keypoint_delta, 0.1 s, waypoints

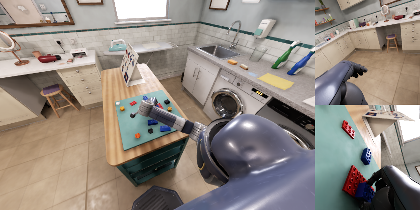R -23 561 519, 41 88 26, -29 -14 95, 14, tips 15 26 124, 18 66 125, 6 45 62, -10 43 56, -22 42 51. L -437 346 -125, -5 92 39, 92 19 -34, 96, tips 15 12 123, 21 -106 124, 4 -106 125, -13 -107 122, -28 -104 102. Base. Head -33 45. Camera 592, 0 71 70, 100 0 0

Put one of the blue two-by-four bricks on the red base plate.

R499488504502499503499495511t500497500i500503500m500500500r501499500l500500500 L500500503499501499499501499 B500500500 E502500
